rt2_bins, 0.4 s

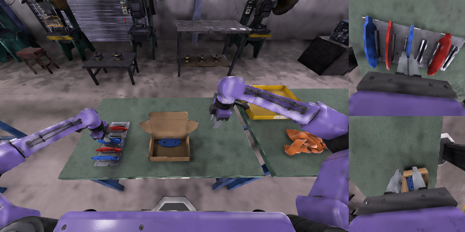R 475 -200 241, 0 0 -100, -100 -2 0, 31. L 471 403 76, -1 1 -100, 100 1 -1, 6. Base. Head 0 50. Camera 128 1 705, 64 0 -77, 0 -100 0

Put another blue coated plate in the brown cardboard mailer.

0 128 128 128 128 128 128 172 118 88 171 128 112 129 255 128 128 128 128 128
